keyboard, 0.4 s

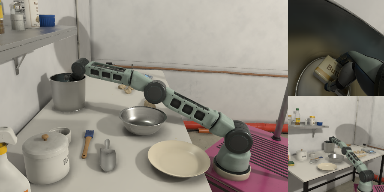R -411 488 1245, -3 98 -19, -76 11 64, 58, tips 13 3 105, 17 73 105, 3 73 106, -10 72 102, -23 70 92. Camera 1392, 2 34 94, 100 -5 0

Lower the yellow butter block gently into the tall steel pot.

> f7 x15
